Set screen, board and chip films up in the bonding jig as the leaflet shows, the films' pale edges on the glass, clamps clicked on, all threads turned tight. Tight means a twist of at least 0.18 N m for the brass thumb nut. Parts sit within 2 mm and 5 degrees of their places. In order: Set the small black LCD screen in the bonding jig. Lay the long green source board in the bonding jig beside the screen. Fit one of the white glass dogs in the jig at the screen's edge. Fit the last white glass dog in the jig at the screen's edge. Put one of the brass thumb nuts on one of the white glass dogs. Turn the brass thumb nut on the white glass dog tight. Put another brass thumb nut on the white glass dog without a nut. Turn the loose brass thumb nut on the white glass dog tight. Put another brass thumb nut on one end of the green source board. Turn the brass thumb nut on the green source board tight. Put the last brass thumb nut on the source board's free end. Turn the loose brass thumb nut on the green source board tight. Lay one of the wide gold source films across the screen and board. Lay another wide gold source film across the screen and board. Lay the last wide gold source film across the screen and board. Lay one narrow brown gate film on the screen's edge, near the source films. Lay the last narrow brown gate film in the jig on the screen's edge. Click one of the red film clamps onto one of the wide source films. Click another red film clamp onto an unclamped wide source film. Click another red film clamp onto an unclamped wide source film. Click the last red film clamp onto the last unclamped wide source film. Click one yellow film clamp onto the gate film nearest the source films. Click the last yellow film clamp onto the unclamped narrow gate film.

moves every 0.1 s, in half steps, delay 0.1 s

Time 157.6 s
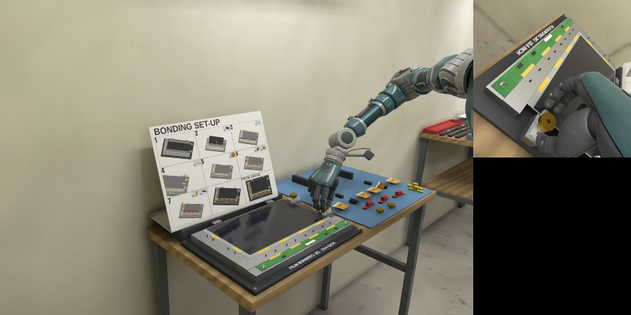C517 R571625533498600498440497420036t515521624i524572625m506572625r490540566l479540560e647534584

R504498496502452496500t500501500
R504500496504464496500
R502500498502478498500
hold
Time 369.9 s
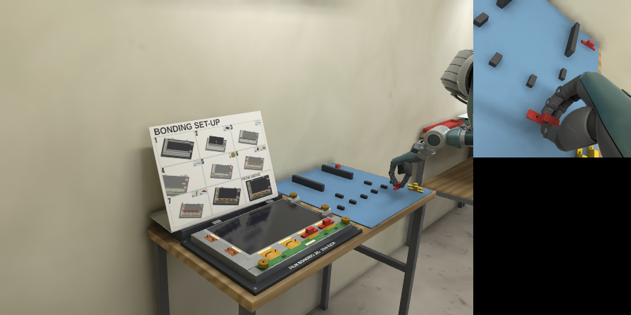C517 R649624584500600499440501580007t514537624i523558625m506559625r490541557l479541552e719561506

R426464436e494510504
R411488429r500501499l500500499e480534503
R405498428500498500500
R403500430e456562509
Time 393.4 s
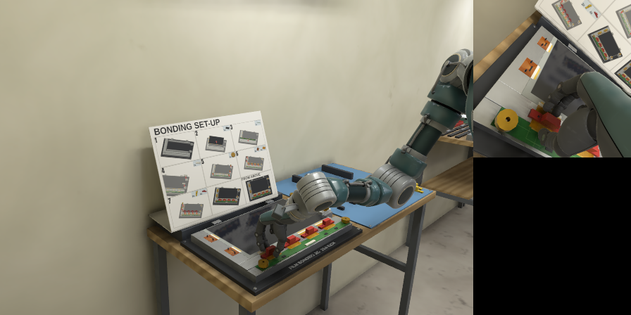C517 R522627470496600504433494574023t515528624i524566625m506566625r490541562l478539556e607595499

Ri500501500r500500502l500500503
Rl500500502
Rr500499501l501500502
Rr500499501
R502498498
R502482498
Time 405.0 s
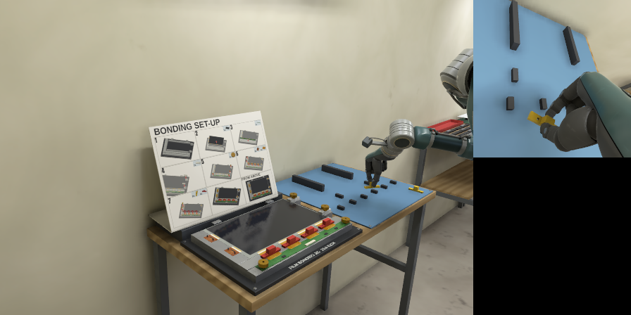C517 R614616562500600500477500597000t515536624i516558625m507545563r490543556l478542551e704576524

R406498434500454500500e443524550
R408500432498454500500e437524548
R409502429498454500500e433524546
R411500427500454500500e427522543
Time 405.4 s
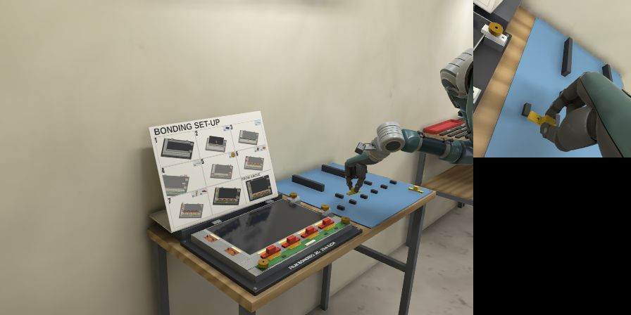C517 R595617548501600500447500585000t515536624i516558625m507545563r490543556l478542551e692582535

R411498425500454502500e422522537
R411498425498454502500
R411500425498452500500
R411500427500452500500
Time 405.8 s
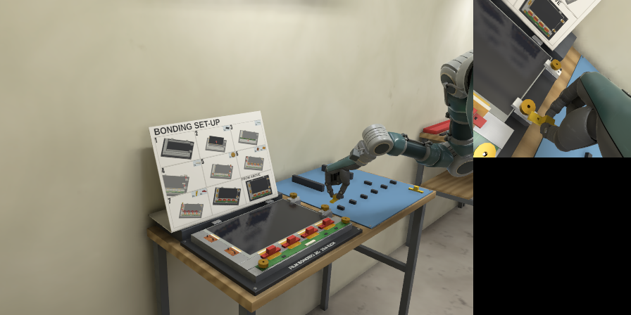C517 R576616533500600500422500562000t515536624i516558625m507545563r490543556l478542551e675587542

R411498429500454500500
R409498429498454500500
R409498429498454502500
R409498429498454502500
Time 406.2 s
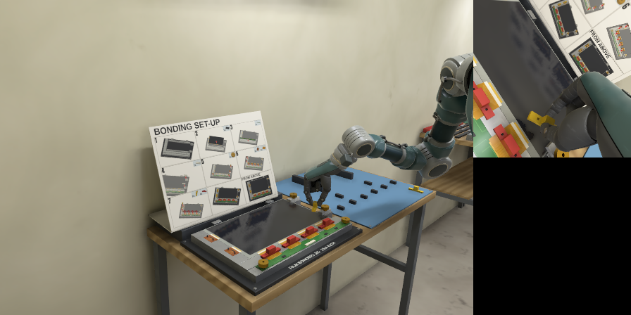C517 R557617519501600501405501533000t515536624i516558625m507545563r490543556l478542551e655590546

R409500429498454502500
R409498429498454500500
R411498429498454500500
R411498427498454502500
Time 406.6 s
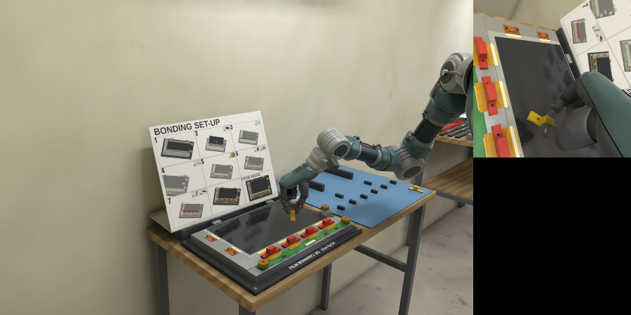C517 R538617505501600501400501500000t515536624i516558625m507545563r490543556l478542551e634591545

R409498427498452502500
R409498427498452500500
R409498427498454500500
R411498427496454502500
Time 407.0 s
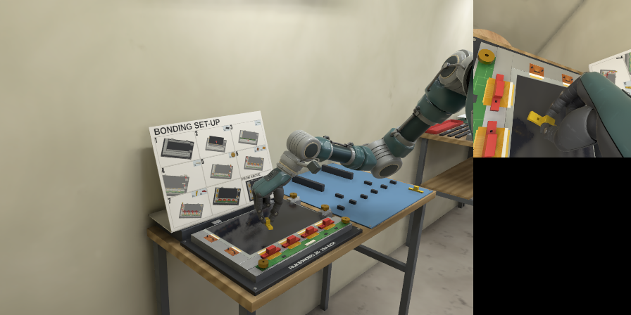C517 R519617490501600501406502466000t515536624i516558625m507545563r490543556l478542551e613588539

R413500429496454502500
R416506431498456502500
R432516444498466502500
R460528462498478500500
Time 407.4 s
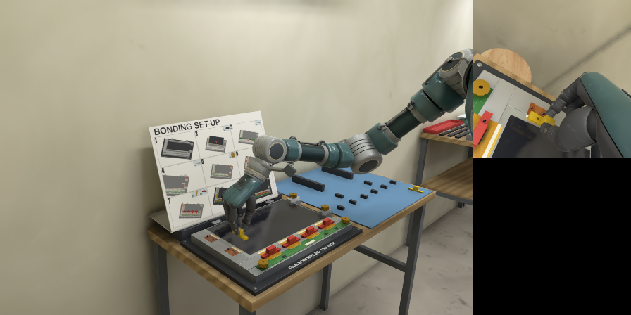C517 R501618477500600501421501438000t515536624i516558625m507545563r490543556l478542551e594580529

R485528481498490500500
R498514492
R502504496
hold
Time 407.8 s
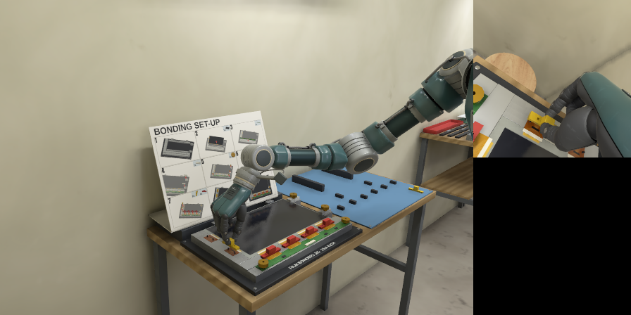C517 R497622474501600500426501433000t515536624i516558625m507545563r490543556l478542551e589578523

hold
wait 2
R506498498
hold
hold
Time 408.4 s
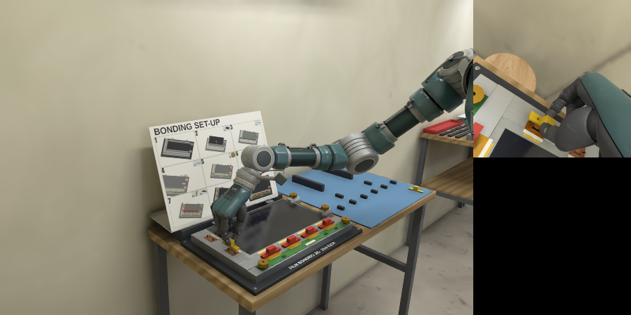C517 R497623473500600500426500433000t515536624i516558625m507545563r490543556l478542551e589578523

hold
R504502500498500502500
R504506500496502504500
R504508500496502504500
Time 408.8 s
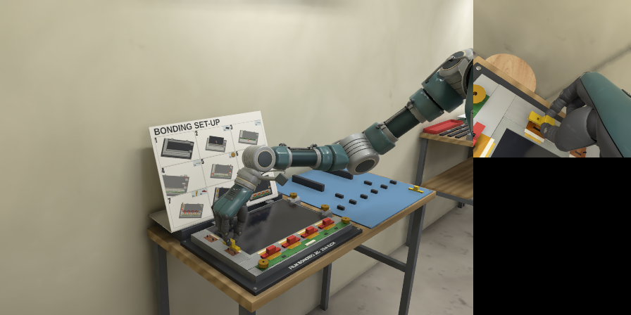C517 R497623474500600499425499433000t515536624i516558625m507545563r490543556l478542551e589579523

R504508500498502504500
R504512498
R504512498
R502508498
